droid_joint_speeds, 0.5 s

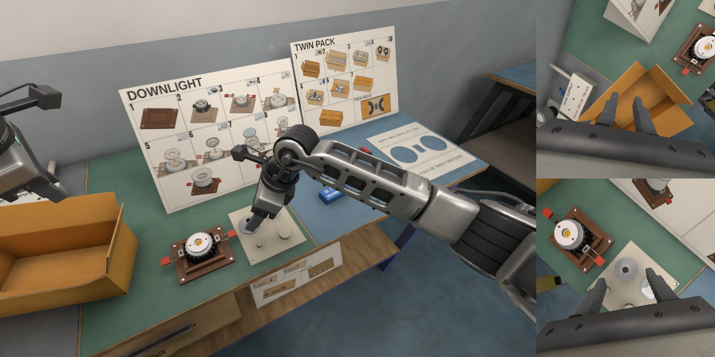R joints 58 11 -72 85 -115 76 -20, 440 72 863, 3 37 -93, 100 -6 1, 68. L joints 61 93 -56 132 -101 87 -2, 344 383 1014, 26 14 -95, -62 -73 -28, 26. Torso joints 431. Base. Head 6 46. Camera 120 8 1305, 69 7 -72, 11 -99 0

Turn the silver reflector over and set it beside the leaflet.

[-0.03, -0.03, -0.03, -0.07, -0.02, -0.06, -0.03, 0.38, 0.00, 0.00, 0.00, 0.00, 0.00, 0.00, 0.00, 0.76, 0.000, 0.000, 0.000, 0.000, 0.00, 0.00]
